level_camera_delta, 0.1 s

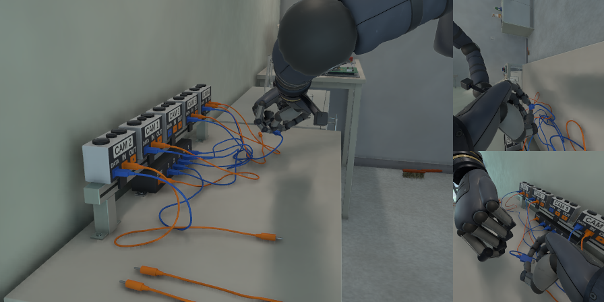R 124 303 1069, 14 88 -45, -92 -5 -38, 4, tips 19 33 106, 18 59 108, 7 45 63, -10 43 56, -22 41 51. L 132 271 1016, -44 75 51, -76 0 -66, 12, tips 18 -28 106, 18 -66 108, 6 -43 74, -10 -40 66, -22 -39 59. Base. Camera 397, 0 31 95, 100 -1 0

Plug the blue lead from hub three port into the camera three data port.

R494503503499472500497t500503499i501496498m500500499r500500500l501499500 L508503522500500500499t500500500m500500500r500500500l501500500 B500500500
